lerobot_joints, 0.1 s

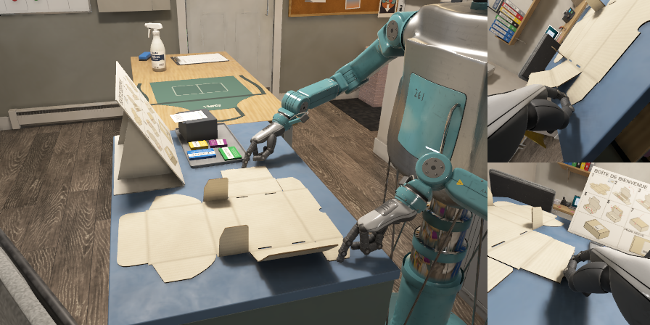R joints 5 52 -21 111 38 -40 46, 459 -273 849, 11 40 -91, 99 -9 8, 0, tips 33 78 94, 26 111 121, 5 40 64. L joints 10 40 -45 133 -8 -85 51, 373 204 854, 10 17 -98, -99 4 -10, 0, tips 33 -78 94, 28 -110 122, 5 -41 64. Torso joints 341. Base. Camera 808 801 1430, -23 -86 -45, -97 26 0
{"right_j1.pos": 5.3, "right_j2.pos": 52.1, "right_j3.pos": -21.2, "right_j4.pos": 110.8, "right_j5.pos": 38.0, "right_j6.pos": -40.1, "right_j7.pos": 46.0, "right_grip.pos": 0, "right_thumb_x.pos": 32.7, "right_thumb_y.pos": 78.2, "right_thumb_z.pos": 94.2, "right_index_x.pos": 26.0, "right_index_y.pos": 111.3, "right_index_z.pos": 121.2, "right_middle_x.pos": 5.0, "right_middle_y.pos": 39.9, "right_middle_z.pos": 63.6, "left_j1.pos": 10.5, "left_j2.pos": 40.4, "left_j3.pos": -45.4, "left_j4.pos": 132.9, "left_j5.pos": -8.3, "left_j6.pos": -85.2, "left_j7.pos": 51.1, "left_grip.pos": 0, "left_thumb_x.pos": 32.5, "left_thumb_y.pos": -78.2, "left_thumb_z.pos": 94.5, "left_index_x.pos": 27.6, "left_index_y.pos": -109.9, "left_index_z.pos": 121.6, "left_middle_x.pos": 5.1, "left_middle_y.pos": -40.6, "left_middle_z.pos": 63.6, "t1.pos": 341.1, "forward.pos": 0.0, "left.pos": 0.0, "turn_left.pos": 0.0}

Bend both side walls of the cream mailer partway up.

{"right_j1.pos": 5.0, "right_j2.pos": 54.9, "right_j3.pos": -22.3, "right_j4.pos": 107.6, "right_j5.pos": 51.0, "right_j6.pos": -30.9, "right_j7.pos": 41.7, "right_grip.pos": 0, "right_thumb_x.pos": 32.5, "right_thumb_y.pos": 77.8, "right_thumb_z.pos": 94.9, "right_index_x.pos": 32.8, "right_index_y.pos": 106.8, "right_index_z.pos": 122.2, "right_middle_x.pos": 4.9, "right_middle_y.pos": 39.9, "right_middle_z.pos": 63.5, "left_j1.pos": 10.8, "left_j2.pos": 40.3, "left_j3.pos": -45.5, "left_j4.pos": 132.6, "left_j5.pos": -7.1, "left_j6.pos": -85.2, "left_j7.pos": 50.4, "left_grip.pos": 0, "left_thumb_x.pos": 32.5, "left_thumb_y.pos": -77.8, "left_thumb_z.pos": 94.0, "left_index_x.pos": 32.5, "left_index_y.pos": -106.5, "left_index_z.pos": 122.8, "left_middle_x.pos": 5.1, "left_middle_y.pos": -40.6, "left_middle_z.pos": 63.5, "t1.pos": 340.9, "forward.pos": 0.0, "left.pos": 0.0, "turn_left.pos": 0.0}
